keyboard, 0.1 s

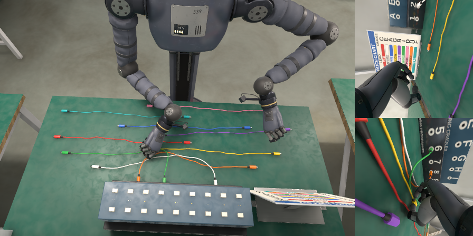R -131 959 373, -69 72 2, -3 0 -100, 9, tips 17 30 106, 18 64 108, 6 44 74, -10 40 66, -22 39 59. L 433 851 398, 66 72 -21, 30 0 95, 9, tips 18 -30 106, 17 -65 108, 7 -43 74, -10 -41 66, -21 -39 60. Base. Camera 1760, 2 87 49, 100 -2 0

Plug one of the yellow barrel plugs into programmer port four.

R> f2 x7
